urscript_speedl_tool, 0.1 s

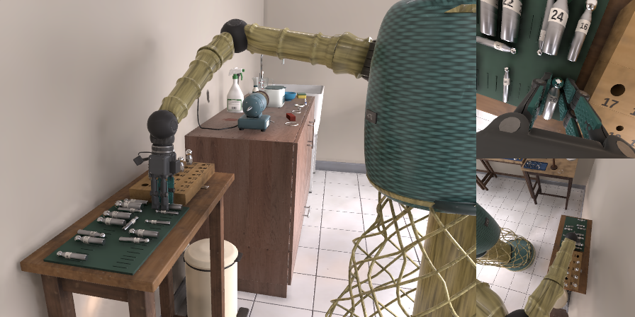R -224 482 1062, -3 99 -12, 24 13 96, 25. Camera 510, 0 31 95, 100 0 0

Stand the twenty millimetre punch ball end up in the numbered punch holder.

speedl(in_tool([0.002, 0.001, -0.003, 0.00, 0.00, 0.00]), a=5)
rq_move(255)
